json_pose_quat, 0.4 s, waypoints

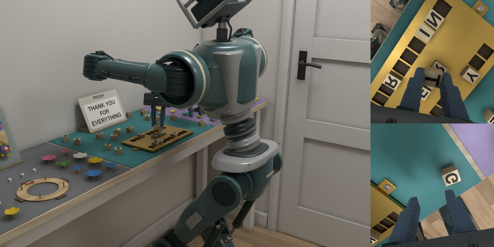R 273 -215 63, -13 7 -99, -46 -89 0, 36. L 304 11 73, -5 16 -99, 92 39 1, 23. Base. Camera -713 1284 609, 54 -78 -31, -82 -57 0
{"right": {"position": [0.273, -0.215, 0.063], "rotation": [0.020, -0.968, 0.238, 0.074], "gripper": 0.036}, "left": {"position": [0.304, 0.011, 0.073], "rotation": [0.066, -0.552, -0.830, -0.051], "gripper": 0.023}, "base": [0.000, 0.000, 0.000]}

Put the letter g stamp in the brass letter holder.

{"right": {"position": [0.266, -0.249, 0.048], "rotation": [0.009, -0.984, 0.153, 0.087]}, "left": {"position": [0.263, 0.005, 0.056], "rotation": [0.060, -0.701, -0.708, -0.063], "gripper": 0.013}}
